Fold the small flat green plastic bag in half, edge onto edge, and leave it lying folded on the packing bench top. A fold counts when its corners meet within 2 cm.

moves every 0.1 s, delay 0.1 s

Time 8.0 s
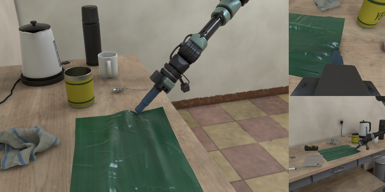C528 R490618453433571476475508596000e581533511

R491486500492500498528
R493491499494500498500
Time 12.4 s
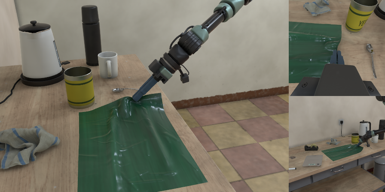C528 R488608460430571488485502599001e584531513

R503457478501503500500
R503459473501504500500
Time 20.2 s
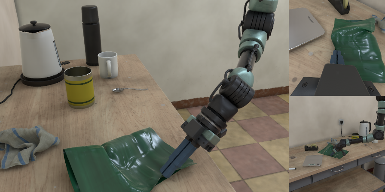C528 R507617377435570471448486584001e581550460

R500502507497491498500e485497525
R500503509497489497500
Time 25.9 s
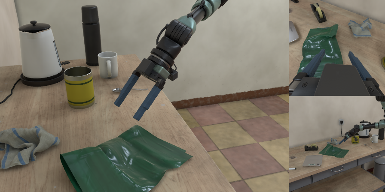C528 R484595414443571458440499580080e560533503

hold
R500500500
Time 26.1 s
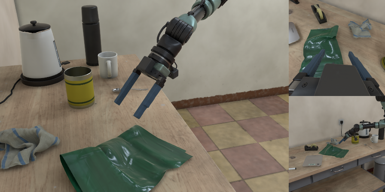C528 R484594413443571458440499580080e559532503

R501500500
R505503499500497500500
R511507498500493500494
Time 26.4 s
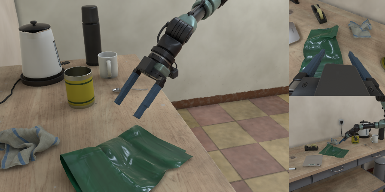C528 R485594413443571458440499580080e560532503

R518512497500489500500
R522515496500486500494
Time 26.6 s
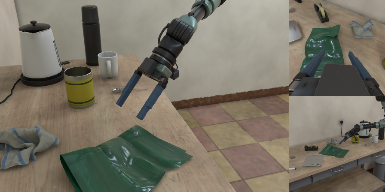C528 R487595413445571455436499577074e559531504

R526518495500484500500
R528520495500483500495
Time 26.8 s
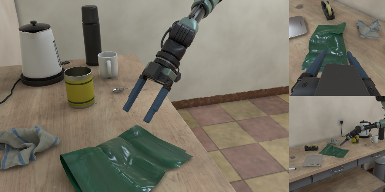C528 R492599412450571450428499569068e558529506

R528521495500482500500
R527522496501482500496
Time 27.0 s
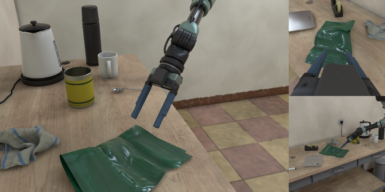C528 R498603411457571443420499559063e555526508

R524522496501483501500
R520521497500484501500
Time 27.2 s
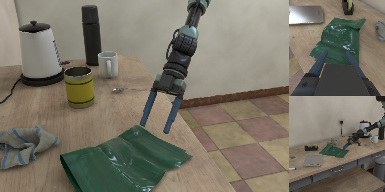C528 R504608410465571439412498548059e551524508

R513518498500488500500
R507513499500492500500
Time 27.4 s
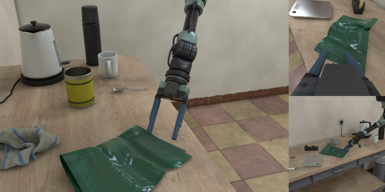C528 R509613409472571435407497536059e547522506

R503507499500496500500
hold
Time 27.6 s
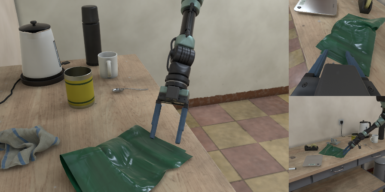C528 R510616408477570433405497530059e544521504

R500500500
hold
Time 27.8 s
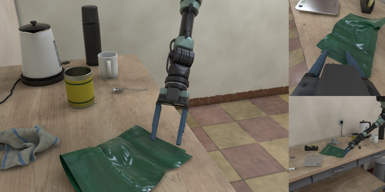C528 R510617408477570433404497529059e544521504

R500501500
R501504499500500499500
R501507498500500498500
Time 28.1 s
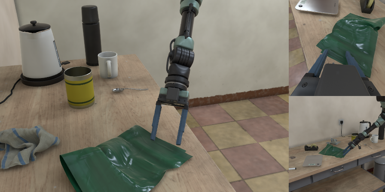C528 R510617408477571433405497530059e544521504

R500508499
R500507500
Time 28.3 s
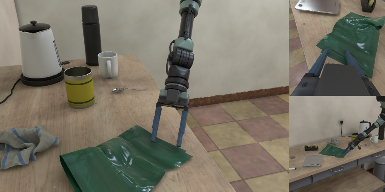C528 R511618408478571433404499530059e543521502

R500505501500500500497
R500506501501500500505
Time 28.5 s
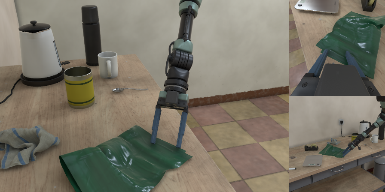C528 R510619408479570432404500530059e543522502

R499506501
R497505501502500500515
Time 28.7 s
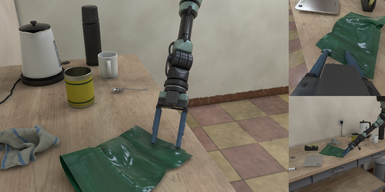C528 R510619408479570432404500530058e543522502

R496505502
R497505502501500500508
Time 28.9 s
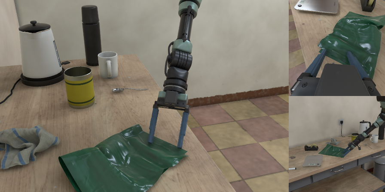C528 R510619408479570432405500530072e542521502

R495505503501500500500
R496505502
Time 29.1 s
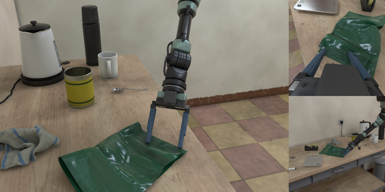C528 R509619408479570432404500530079e541521501

R496505502
hold
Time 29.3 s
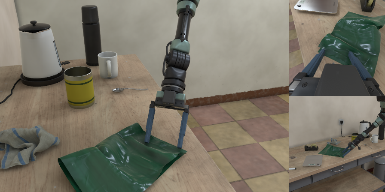C528 R509619408479570431404500529080e541521501

hold
hold
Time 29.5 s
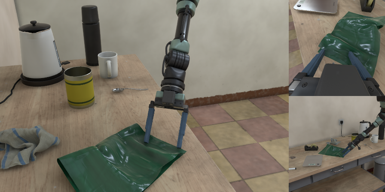C528 R508619408479570431404500529080e540520501

hold
hold
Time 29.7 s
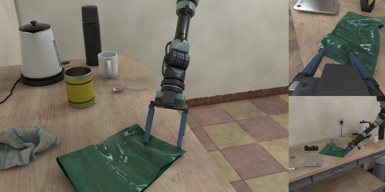C528 R508619408479570431404500529080e540520501

hold
hold
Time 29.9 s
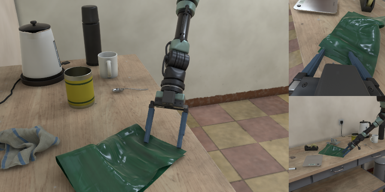C528 R508619408479570431404500529080e540520501

R500505503502504500497
R501505504502507500492
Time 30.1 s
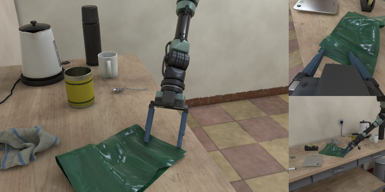C528 R508619408479570431404500529080e540520501

R502505505502508500500
R502504504502507500500
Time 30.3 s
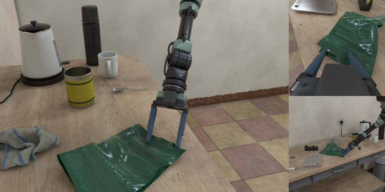C528 R508619409476570433406500534072e544523502

hold
R500504502501501500500
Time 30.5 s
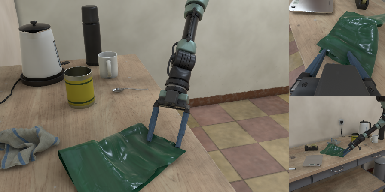C528 R509619409472570434408500539072e549525504

hold
hold
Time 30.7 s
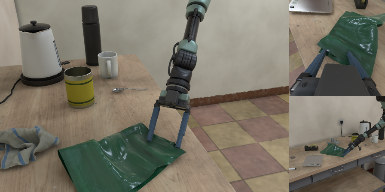C528 R509619409472570434408500540072e550526504

R499504502502500500508
R497504503
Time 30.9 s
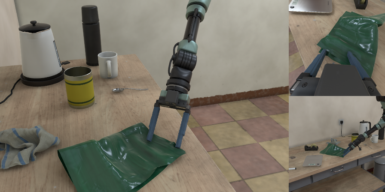C528 R509619409472570434408500540072e550526504

R497502503
R499499502501501500500
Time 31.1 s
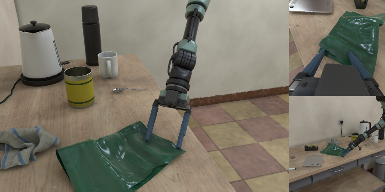C528 R508619410472570435408500539080e549525504

R500487501501502500500
R500476501500503500500
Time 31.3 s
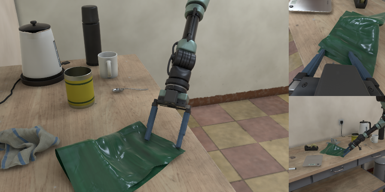C528 R508619410472571435408500540080e549525504

R500482501
R500494500
